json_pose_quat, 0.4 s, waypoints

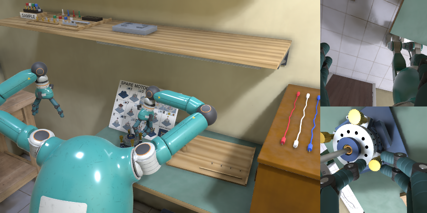R 407 -111 981, -13 27 -95, 75 -61 -27, 21, tips 0 -20 145, 12 19 146, -12 17 147. L 320 341 1095, 0 0 -100, 0 -100 0, 126, tips 0 75 145, 12 -74 147, -12 -74 147. Camera -834 -500 1815, 86 20 -46, 22 -98 0
{"right": {"position": [0.407, -0.111, 0.981], "rotation": [0.151, -0.896, -0.417, 0.002], "gripper": 0.021, "thumb": [0.000, -0.020, 0.145], "index": [0.012, 0.019, 0.146], "middle": [-0.012, 0.017, 0.147]}, "left": {"position": [0.320, 0.341, 1.095], "rotation": [0.000, 1.000, 0.000, 0.000], "gripper": 0.126, "thumb": [0.000, 0.075, 0.145], "index": [0.012, -0.074, 0.147], "middle": [-0.012, -0.074, 0.147]}}

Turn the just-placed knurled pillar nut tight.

{"right": {"position": [0.407, -0.113, 0.981], "rotation": [0.138, -0.638, -0.755, -0.061], "gripper": 0.009, "thumb": [0.000, -0.013, 0.146], "index": [0.012, 0.011, 0.146], "middle": [-0.012, 0.015, 0.147]}}
